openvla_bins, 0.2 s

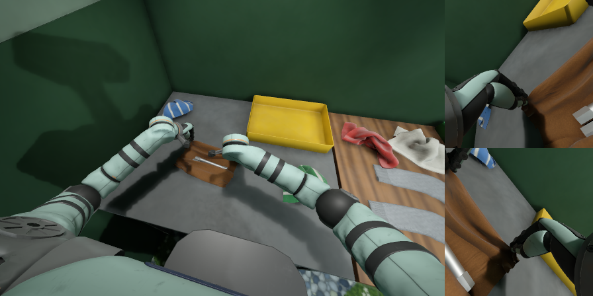R 48 6 674, 4 51 86, 15 -85 50, 0, tips 12 36 104, 18 40 105, 3 39 106. L -139 -42 715, 6 52 86, -34 82 -47, 0, tips 13 -33 105, 18 -41 105, 3 -37 105. Base. Head 14 49. Camera 1382, -2 -58 -81

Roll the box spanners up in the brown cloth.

129 128 133 128 128 128 0 128 128 128 128 128 128 128 128 128 129 128 133 128 128 128 1 128 128 128 128 128 128 128 128 128 128 128 128 128 128
